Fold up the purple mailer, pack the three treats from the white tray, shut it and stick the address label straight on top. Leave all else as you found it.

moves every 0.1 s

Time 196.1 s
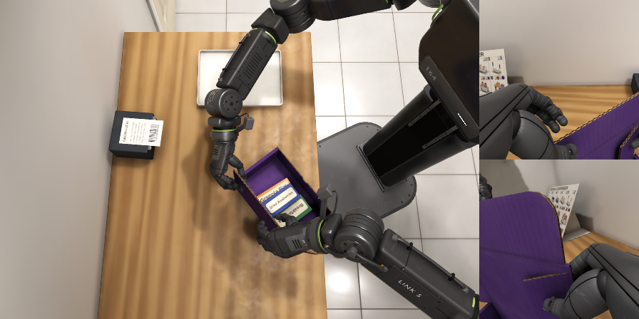C575 R501721295556561444432495427002t513527604i519543606m503541604r490543601l477540591e534691399 L517693270475587543586501550025t513480604i518442605m504442605r489442602l477440592e613661224

Rt501526488i497482491m501493496r500498500 L514476482t500513500i500486500m500486500r500489500l500487500
Rt501527487i497482490 L522483472504501502500t500514500i500486500m500486500r500488500l500488500e532493487
Rt501524489i498484491 L531492461506502504500r500490500e548498484
Rt500518493i499487494m502494497 L538500453508502506500e559501484
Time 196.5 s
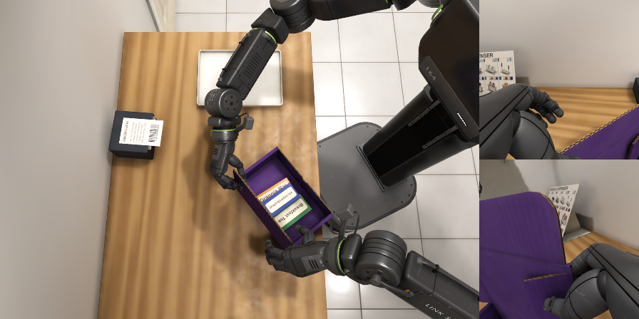C575 R501721296556561444432495427002t513528604i517543605m502541604r490542601l477540591e534691399 L524689261473584547587500549054t513494604i518427605m504427605r489428602l477426592e623659220

L541507451509502507500l500498499
L538520456511503508500
L533534464514504509500
L524548474516505511500l500501501
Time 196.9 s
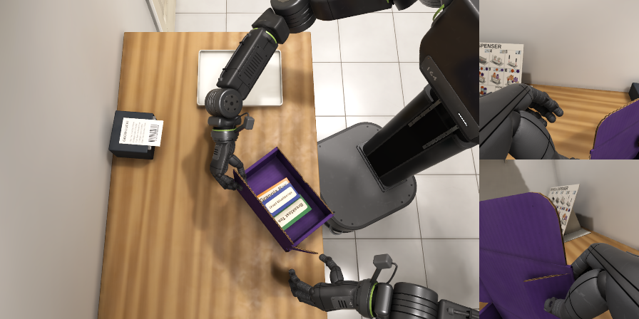C575 R501721296556561444432495427002t512527604i514542605m502541604r490542601l477540591e534691399 L536695247468574559589502546056t513495604i518427605m504426605r489426602l477425591e643661216

L515557483516504511500
L505561496513502509500l500501501
L497559507508501506500l500499500
L492547519504500503500
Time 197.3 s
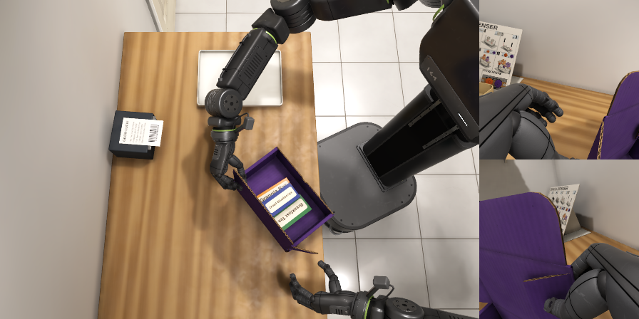C575 R501721295556562444432495427002t512527604i514542605m502541604r490541601l477540591e534691399 L538712245464563569590504544056t513495604i518427605m504426605r489426602l477426592e647670218

Rt499518493r500499500 L490532524e479512503
Rt499520492i502486493 L492516520e482502501
Rt500523491i502485493m502493496
Rt500521492i501486493r500499500
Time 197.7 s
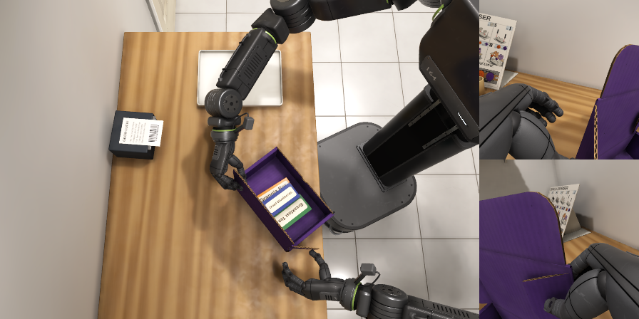C575 R501721295556561444432495427002t512527604i517542605m504541604r490541601l477540591e534691399 L535720251463561570590505544056t513495604i518427605m504426605r489426602l477424592e642672218

Rt499520492i500487494m501494496
Rt499523490i499486493r500499500
Rt500526488i498485492r501498499
Rt499519493i500488495m499495497r500499500
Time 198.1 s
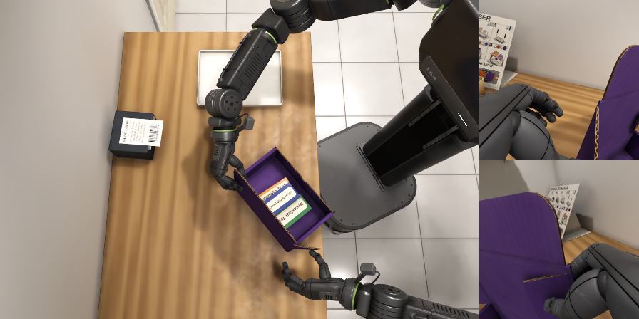C575 R501721295556562444432495427002t512527604i517542605m504541604r490540601l477540591e534691399 L535720251463561570590505544056t513495604i518427605m504426605r489426602l477424592e642672218

Rt499518493
Rt499520492i498487494m500494496 L500499503
Ri498487494r500498499
Rt500523490i497486493m501493496r501498499
